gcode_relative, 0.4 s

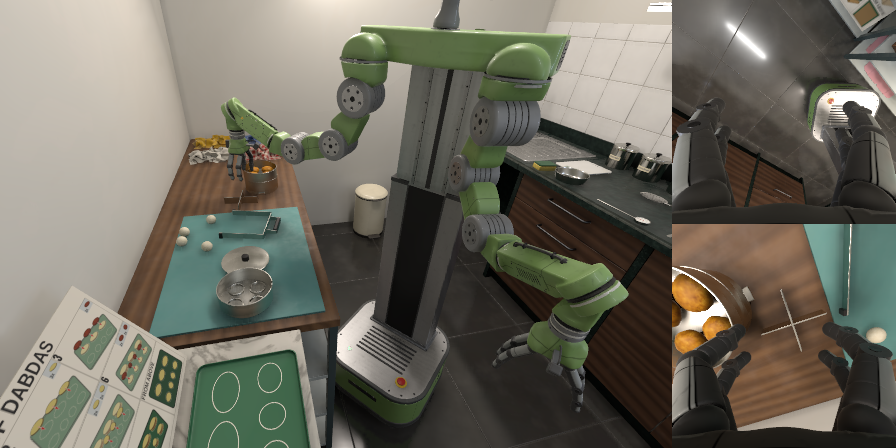R 149 -721 141, 0 1 -100, 90 43 0, 86, tips 19 -50 147, 18 51 147, -18 51 147, -18 -50 147. L 344 453 84, 0 0 -100, 0 -100 0, 126, tips 18 74 147, 18 -74 147, -18 -74 147, -18 74 147. Base. Camera 927 346 708, -68 -50 -54, -61 79 3

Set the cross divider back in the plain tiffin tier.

T1 G91 G1 X12.0 Y0.1 Z-17.9 A3.5 B2.3 C28.8 S86.0
